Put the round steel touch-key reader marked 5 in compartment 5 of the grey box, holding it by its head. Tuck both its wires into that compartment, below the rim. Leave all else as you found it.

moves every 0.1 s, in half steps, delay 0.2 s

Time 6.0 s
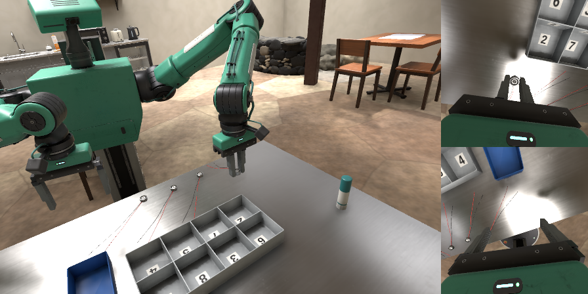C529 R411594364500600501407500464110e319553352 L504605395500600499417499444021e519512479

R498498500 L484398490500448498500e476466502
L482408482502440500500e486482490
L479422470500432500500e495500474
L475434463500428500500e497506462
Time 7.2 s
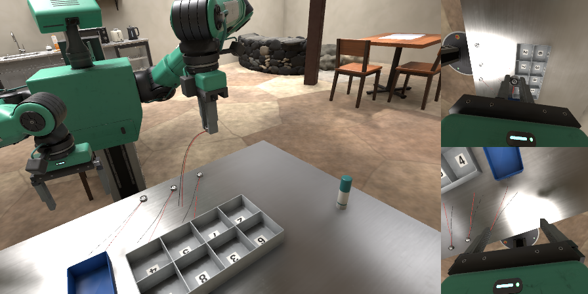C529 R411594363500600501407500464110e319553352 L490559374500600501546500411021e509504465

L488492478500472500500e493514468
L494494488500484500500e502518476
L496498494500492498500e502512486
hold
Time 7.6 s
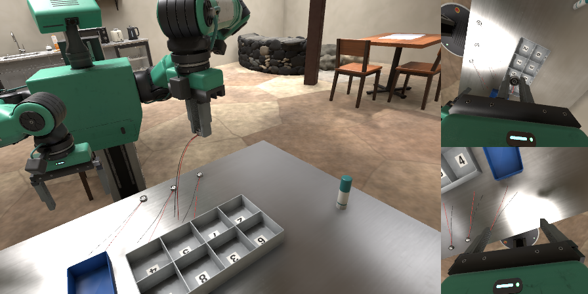C529 R411594363500600501407500464110e319553352 L486557366500600501572501431021e506506457

hold
hold
hold
hold
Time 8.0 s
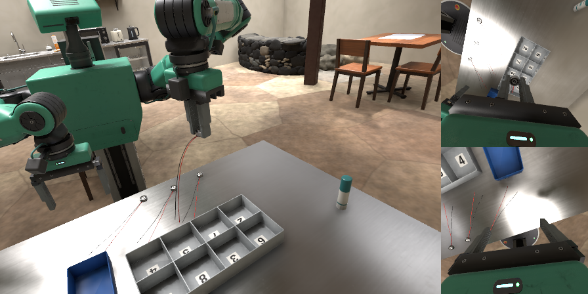C529 R411594364500600501407500464110e319553351 L486557365500600500575500433021e507507455

hold
hold
hold
hold
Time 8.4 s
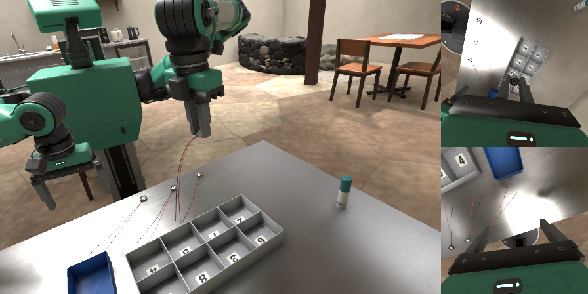C529 R411594364500600501407500464110e319553352 L486557365500600500575500433021e507507455

hold
hold
hold
L498502502
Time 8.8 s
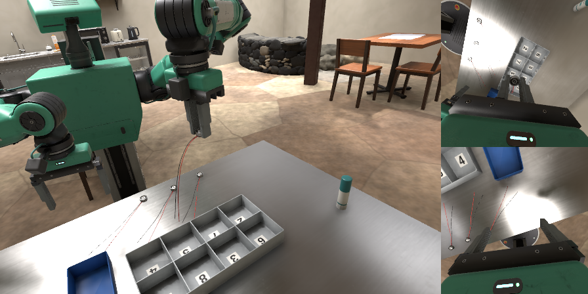C529 R411594364500600501407500464110e319553351 L486557365500600500575500433021e507507455

R498496502e502506500 L498510502e500516496
Re502510502 L498518502e500526496
Re504514502 L498524502e498532496
Re504516502 L498528502e498534496
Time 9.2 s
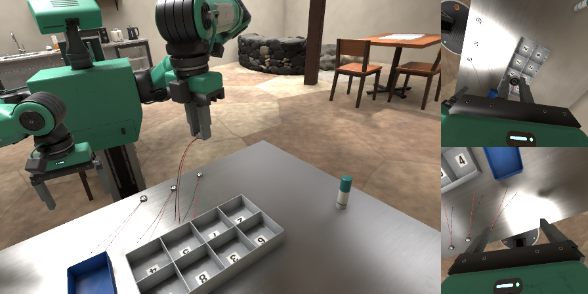C529 R411594364500600501407500464110e319553352 L486559365500600500574500433021e507508455

Re504518502 L498532502e498538496
Re506520502 L498536502e498540494
Re506520504 L498536502e498540494
Re506520504 L498536502e498542494
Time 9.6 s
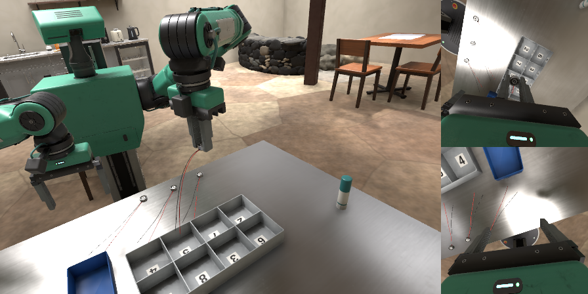C529 R411594364500600501407500464110e320556352 L486566365500600501575500433021e507515455

Re506520504 L498534502e498540494
Re504518504 L498530500e498536494
R498500502e504516502 L498522500e498530494
Re504514502 L498518502e500524496
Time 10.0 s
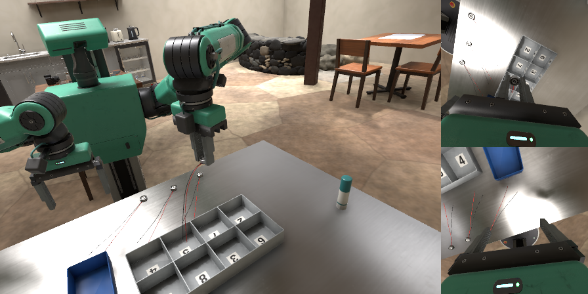C529 R411594364500600501407500463110e321560353 L486573365500600501575500433021e507524455

L498512502e500516496
Le500508496
hold
hold
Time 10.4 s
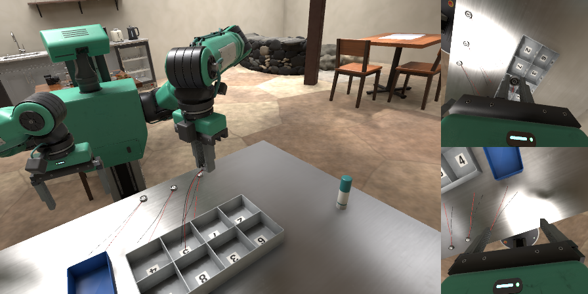C529 R411594364500600501407500464110e321563353 L486578365500600501575500433021e507528455

hold
L506500498498500500500
L516504492
L530510481500504502500
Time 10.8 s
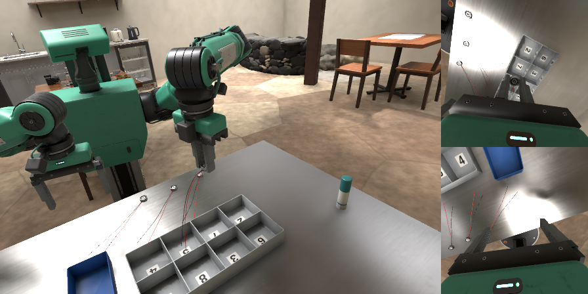C529 R411594364500600501407500463110e321563353 L486578365500600500574500433021e507528455

L537518471500508502500e507538468
L517530462496514500500e513556460
L491540456492520500500e513564458
L461542459488528500500e507550466
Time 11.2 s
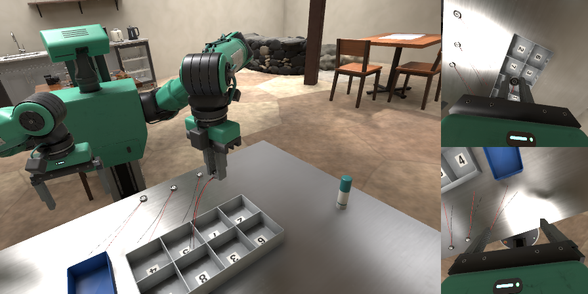C529 R411594364500600501407500464110e321563353 L493581359499600500572500430021e508533452

L445540465484538502500e503534476
L444536479484554500500e506528486
L454532491488568498500e504516492
L464526497492576496500e500508492
